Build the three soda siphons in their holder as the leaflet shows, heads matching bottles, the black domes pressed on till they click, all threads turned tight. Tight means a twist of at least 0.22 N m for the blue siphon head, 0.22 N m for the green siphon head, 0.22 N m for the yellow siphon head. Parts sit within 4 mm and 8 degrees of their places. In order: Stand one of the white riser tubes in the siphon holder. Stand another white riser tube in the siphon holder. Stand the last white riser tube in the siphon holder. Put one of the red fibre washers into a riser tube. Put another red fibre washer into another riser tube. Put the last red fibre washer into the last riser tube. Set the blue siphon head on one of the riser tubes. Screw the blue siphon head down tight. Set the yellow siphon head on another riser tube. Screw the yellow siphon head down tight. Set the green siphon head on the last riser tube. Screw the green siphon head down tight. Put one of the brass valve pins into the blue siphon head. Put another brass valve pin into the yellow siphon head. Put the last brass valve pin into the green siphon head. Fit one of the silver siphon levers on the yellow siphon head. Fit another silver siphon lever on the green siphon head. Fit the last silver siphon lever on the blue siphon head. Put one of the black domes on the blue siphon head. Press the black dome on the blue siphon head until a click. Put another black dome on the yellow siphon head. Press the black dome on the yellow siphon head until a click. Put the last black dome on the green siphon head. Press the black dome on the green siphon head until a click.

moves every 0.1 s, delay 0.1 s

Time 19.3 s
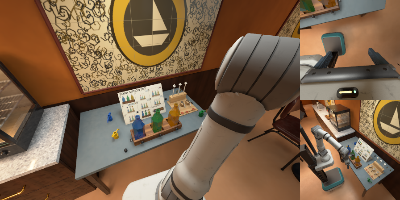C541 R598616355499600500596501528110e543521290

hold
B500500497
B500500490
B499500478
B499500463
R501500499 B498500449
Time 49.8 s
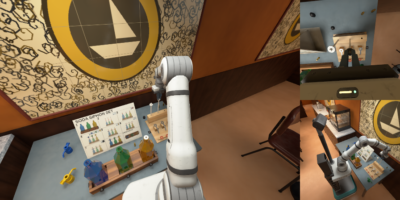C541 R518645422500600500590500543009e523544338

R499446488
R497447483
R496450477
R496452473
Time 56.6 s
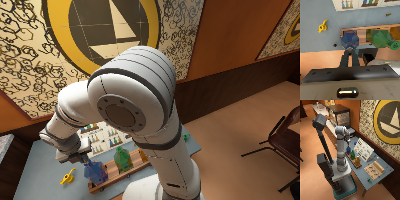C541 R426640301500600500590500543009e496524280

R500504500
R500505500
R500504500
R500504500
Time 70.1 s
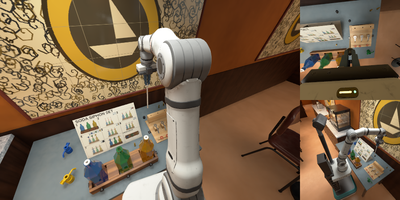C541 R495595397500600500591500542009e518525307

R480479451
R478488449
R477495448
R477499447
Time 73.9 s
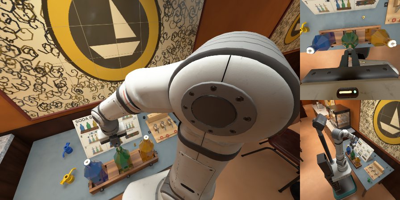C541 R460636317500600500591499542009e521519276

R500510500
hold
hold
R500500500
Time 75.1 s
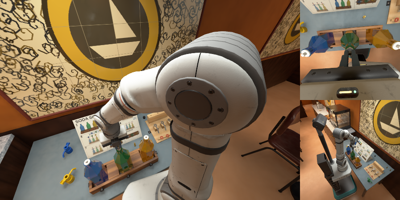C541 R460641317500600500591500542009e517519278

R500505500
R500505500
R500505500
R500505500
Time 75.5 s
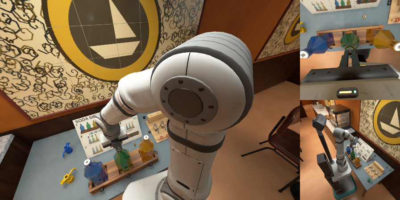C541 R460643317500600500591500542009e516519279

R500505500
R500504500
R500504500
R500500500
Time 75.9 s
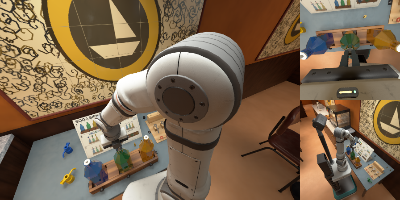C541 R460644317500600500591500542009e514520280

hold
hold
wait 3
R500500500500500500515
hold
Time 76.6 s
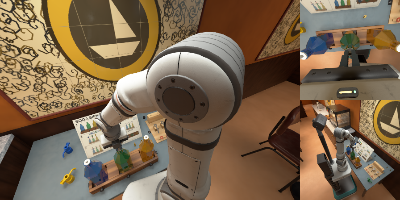C541 R460644317500600500591500542009e514520280

hold
hold
hold
hold
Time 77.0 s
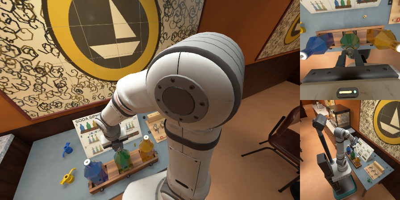C541 R460644317500600500591500542024e514520280

R501496500
R501490500
R501484501500500500518
R503481505500501500500
R506483512500504500500
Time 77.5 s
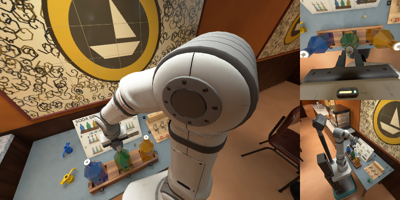C541 R461641317500600500591500542024e517519278

R511489520499509500500
R516496530499513500500
R521499539500516500500
R525501544501518500500
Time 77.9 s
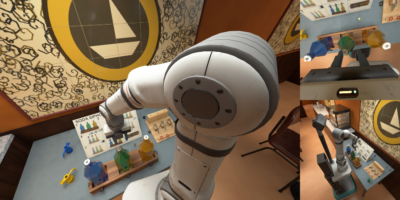C541 R465636326500600499595500531042e520519278

R527502544501519500500
R527506542500519500500
R528510538500519499500
R530515534501520499500
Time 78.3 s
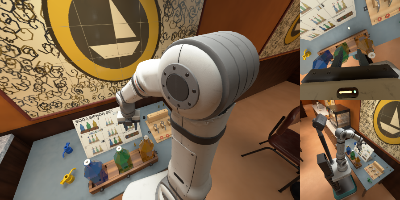C541 R475637343499600499600501505042e518520285

R531520529501520500500
R533525525501519500500
R534530520500519500500
R535534516500519499500
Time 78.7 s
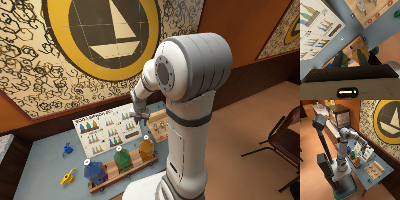C541 R488645356499600500597501477042e517522295

R536536514500519499500
R536537513501519500500
R536537513501519500500
R536536513500519500500
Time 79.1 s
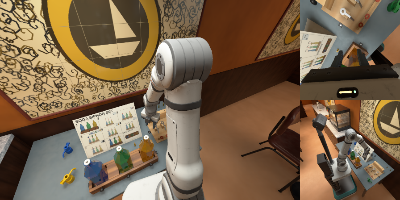C541 R503660362499600499587500451042e518526309

R536536513500519499500
R536537513500519499500
R536537512501519500500
R536536512501519500500
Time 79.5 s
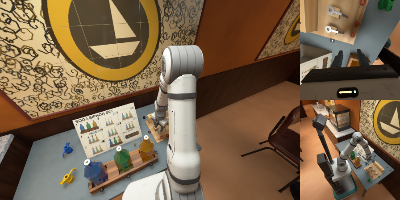C541 R518675368500600499570500429042e522534325

R535535512500518499500
R530534511500516499500
R522532508500512500500
R513528505501508500500
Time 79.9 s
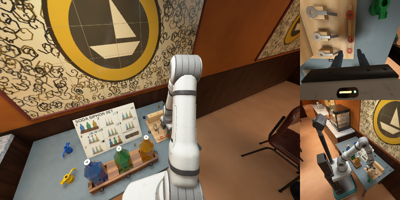C541 R532690373500600499549499413042e531545339

R506522502
R502515501
R501508500
R500503500
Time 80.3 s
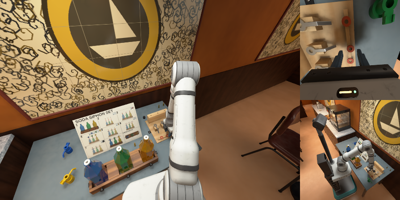C541 R536700374500600500543500410042e534552346

hold
hold
hold
R500504499
R500509498
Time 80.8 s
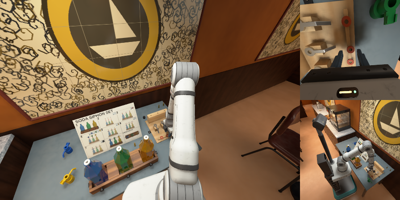C541 R536701374500600500543500410042e534553347

R501514498
R501515499
R501509500
R500503500
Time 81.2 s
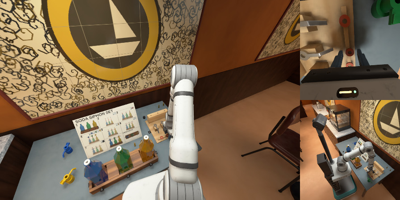C541 R536707374500600500543500410042e534557350

hold
R500500499500500500478
hold
hold
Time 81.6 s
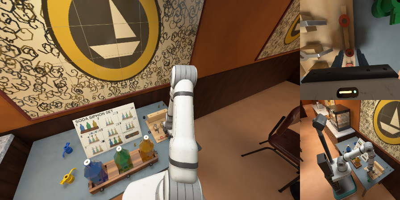C541 R536707374500600500543500410035e534558351

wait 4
R500499500500500500490
hold
R500500500
hold
hold
hold
R500493500
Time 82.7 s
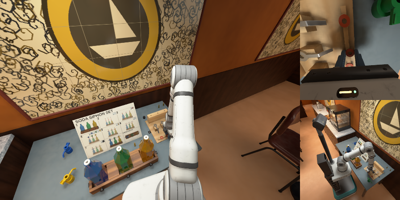C541 R536707374500600500543500410026e534558351

R500485500
R498475498
R496467496
R491459491
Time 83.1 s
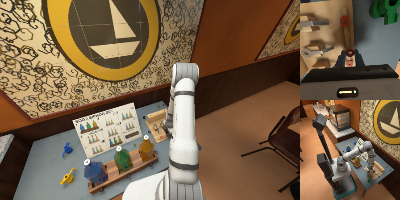C541 R536701373500600500543500410026e534553347

R486454486
R483453483
R481453482
R481453482
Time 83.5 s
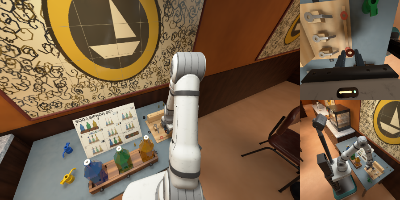C541 R531683369500600500543500410026e530538331

R482453481
R482453481
R482453482
R481454482
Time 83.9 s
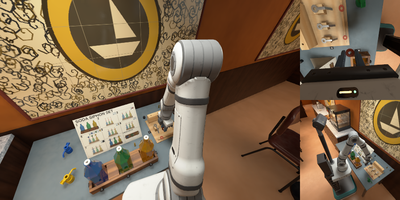C541 R523663361500600500543500410026e525526310

R481454482
R480456481
R478460479
R474469475
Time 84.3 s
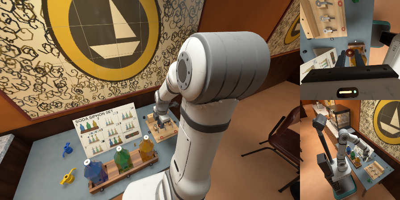C541 R515643353500600500543500410026e525520287

R470479472
R469490470
R471498472
R476505477
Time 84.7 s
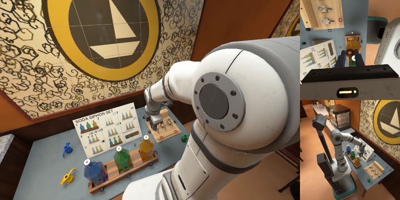C541 R503634342501600500543500410026e527518271

R482510483
R489513491
R495514496
R498510499
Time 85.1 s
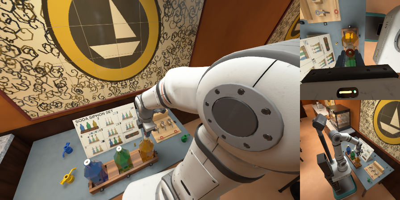C541 R496637334500600500543500410026e528518270

R499505500
hold
hold
hold
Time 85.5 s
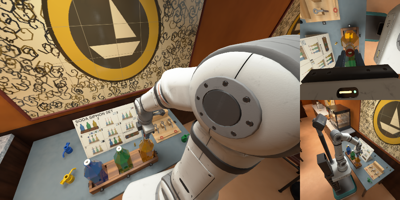C541 R495640334500600500543500410026e527518272

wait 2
R500501500
R500502500
R500504501
R500504501
R500505500
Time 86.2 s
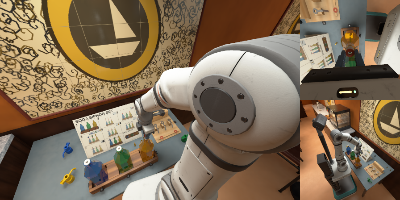C541 R495641334500600500543500410026e526518273

R500505499
R500505500
R500504501
R500504500
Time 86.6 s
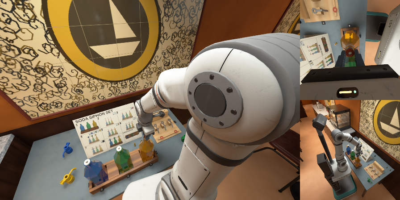C541 R495643334500600500543500410026e525518275

R500505499
R500505500
R500505501
R500504500
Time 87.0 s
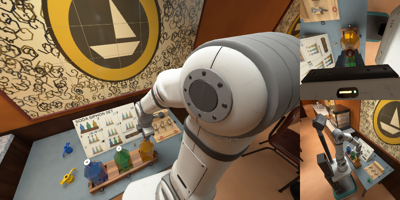C541 R495645334500600500543500410026e525519276

R500500500
hold
hold
hold
hold
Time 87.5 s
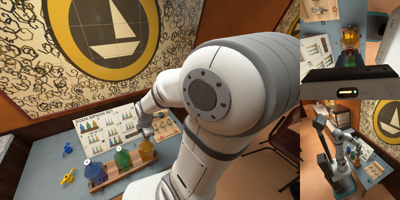C541 R495645334500600500543500410026e524519277

hold
R500500500500500500515
hold
hold
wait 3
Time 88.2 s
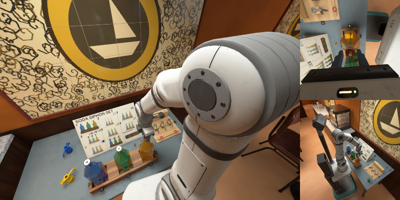C541 R495645334500600500543500410041e524519277

R500498500
R500492500
R502486501
R506481504
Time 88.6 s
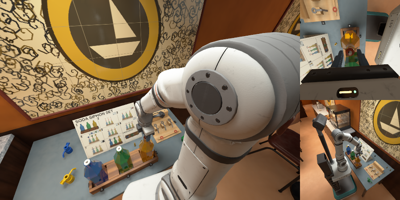C541 R495643334500600500543500410041e525519275

R512480509
R520481516
R526484522
R529493524
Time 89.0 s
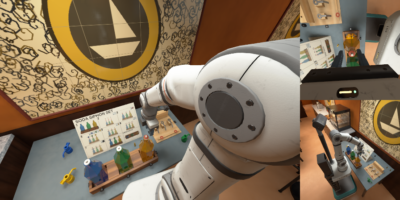C541 R500636338500600500543500410041e527518271

R529505524
R528519524
R528530524
R529537525
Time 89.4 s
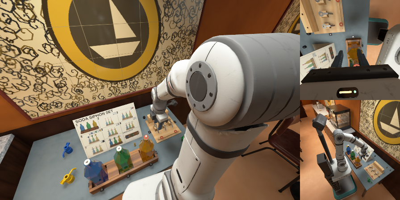C541 R513639349499600500543500410041e526519278

R530539525
R530539525
R530539525
R530540525
